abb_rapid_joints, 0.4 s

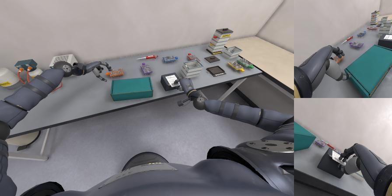R joints 24 70 -59 114 -46 -38 113, 559 -302 86, 70 8 -71, 70 8 71, 12, tips 15 30 124, 24 57 125, 6 58 125, -10 40 66, -22 39 59. L joints 64 47 -66 83 94 -37 3, 656 151 161, 5 -50 -86, -88 39 -28, 66, tips 15 -6 124, 23 -87 125, 6 -87 125, -10 -40 66, -22 -39 60. Torso joints 663. Base. Camera 122 -13 585, 58 -10 -81, -18 -98 0
T_ROB_R: MoveAbsJ [24.1,69.7,-58.8,113.9,-45.8,-38.2,112.9], vmax, fine, tool0;
T_ROB_R: g_MoveTo 12.3;
T_ROB_R: Set_thumb [15.0,30.1,124.3];
T_ROB_R: Set_index [24.1,57.1,125.5];
T_ROB_R: Set_middle [6.0,57.6,125.3];
T_ROB_R: Set_ring [-9.8,40.0,65.7];
T_ROB_R: Set_little [-21.6,39.5,59.3];
T_ROB_L: MoveAbsJ [64.1,46.5,-65.5,83.3,94.3,-37.5,3.4], vmax, fine, tool0;
T_ROB_L: g_MoveTo 66.1;
T_ROB_L: Set_thumb [14.7,-5.8,124.0];
T_ROB_L: Set_index [23.4,-87.2,125.1];
T_ROB_L: Set_middle [5.9,-86.7,125.3];
T_ROB_L: Set_ring [-9.7,-40.0,65.9];
T_ROB_L: Set_little [-21.6,-39.1,59.9];
Set_torso [662.9];
Set_base [0.0,0.0,0.0];

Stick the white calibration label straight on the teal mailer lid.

T_ROB_R: MoveAbsJ [24.2,70.3,-58.7,114.8,-45.0,-38.4,112.4], vmax, fine, tool0;
T_ROB_R: g_MoveTo 0.3;
T_ROB_R: Set_thumb [15.1,38.2,124.3];
T_ROB_R: Set_index [24.2,50.6,125.6];
T_ROB_R: Set_middle [6.0,51.0,125.3];
T_ROB_R: Set_ring [-9.8,40.1,65.8];
T_ROB_R: Set_little [-21.4,39.5,59.3];
T_ROB_L: g_MoveTo 65.9;
T_ROB_L: Set_thumb [14.6,-5.8,123.9];
T_ROB_L: Set_middle [5.9,-86.9,125.3];
T_ROB_L: Set_ring [-9.8,-39.9,65.8];
T_ROB_L: Set_little [-21.5,-39.1,60.0];
